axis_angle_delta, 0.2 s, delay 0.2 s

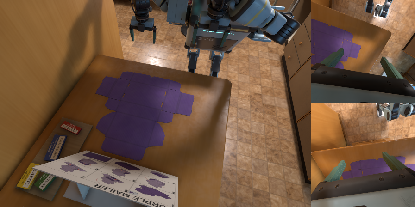R 286 -409 933, 0 0 -100, 0 100 0, 110. L 425 -84 1063, 0 0 -100, 0 100 0, 110. Base. Camera 1120 -193 1544, -56 -10 -82, -18 98 1

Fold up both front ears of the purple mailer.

right position: -0.1 0.1 0.1; rotation: -0.99 -0.11 -0.01 0.1
left position: -0.1 0.2 0.1; rotation: -0.72 -0.67 0.19 0.1
base: 1.8 -2.2 -4.1
